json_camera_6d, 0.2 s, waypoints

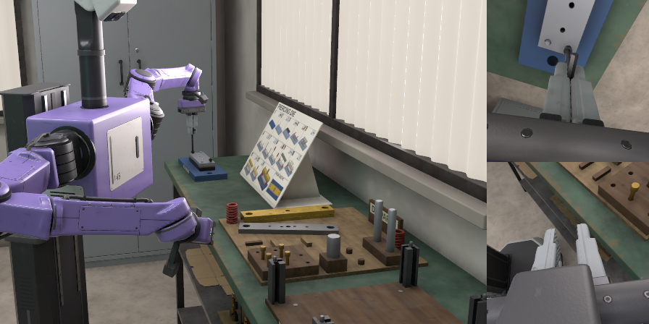R -89 167 1385, 22 28 94, 97 6 -24, 22. L -196 -120 2406, 1 97 25, -90 11 -41, 5. Base. Camera 1404, 0 -97 -25
{"right": {"position": [-0.089, 0.167, 1.385], "rotation": [0.120, -0.960, 0.254, 0.968, 0.057, -0.243], "gripper": 0.022}, "left": {"position": [-0.196, -0.120, 2.406], "rotation": [0.426, 0.222, -0.877, -0.905, 0.112, -0.411], "gripper": 0.005}, "base": [0.000, 0.000, 0.000]}

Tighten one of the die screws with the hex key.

{"right": {"position": [-0.089, 0.167, 1.385], "rotation": [0.120, -0.960, 0.254, 0.968, 0.057, -0.243], "gripper": 0.022}, "left": {"position": [-0.196, -0.127, 2.404], "rotation": [0.703, 0.177, -0.689, -0.711, 0.179, -0.680], "gripper": 0.000}, "base": [0.000, 0.000, 0.000]}
